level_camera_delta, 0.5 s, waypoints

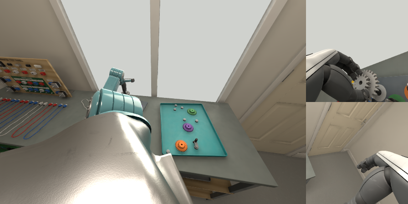R 408 72 -62, 0 100 0, 95 0 32, 96, tips 15 -12 123, 21 106 124, 4 106 125. L -221 470 650, 0 100 -1, 28 -1 -96, 31, tips 15 -24 124, 24 -71 125, 6 -69 124. Base. Head 71 42. Camera 578, 0 66 75, 100 0 0

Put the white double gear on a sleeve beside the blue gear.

R500500500 L499512500500499500485t500486496i499509498m500506498 B500500500
